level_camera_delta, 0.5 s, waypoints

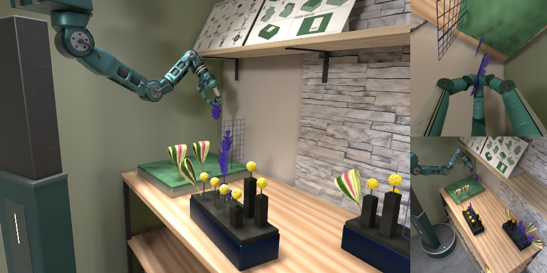R 54 122 1373, 37 87 31, -54 -7 84, 1, tips 0 -12 153, 6 4 152, -7 4 151. Base. Camera 489, 0 21 98, 100 -1 0

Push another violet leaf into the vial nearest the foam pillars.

R500481489540516488499t500509496i490494494m509494494 B500500500
